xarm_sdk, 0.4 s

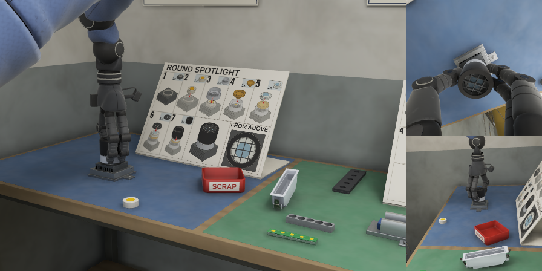R 709 -127 62, 0 0 -100, -63 -78 0, 48, tips 0 -35 176, 15 35 178, -15 35 178. Base. Camera -357 -812 402, 90 36 -23, 38 -93 1
arm.set_servo_cartesian([708.7, -127.2, 62.2, -180.0, 0.2, -38.8])
arm.set_gripper_position(267)
arm.move_thumb(0.0, -35.1, 176.2)
arm.move_index(15.2, 35.1, 177.6)
arm.move_middle(-15.2, 35.2, 177.6)
base.move(0.0, 0.0, 0.0)

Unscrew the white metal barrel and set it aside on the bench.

arm.set_servo_cartesian([707.3, -126.6, 62.5, -179.8, 0.1, 1.0])
arm.set_gripper_position(185)
arm.move_thumb(0.0, -12.0, 169.1)
arm.move_index(15.2, 16.9, 173.3)
arm.move_middle(-15.2, 17.0, 173.3)
base.move(-0.2, 0.0, 0.0)
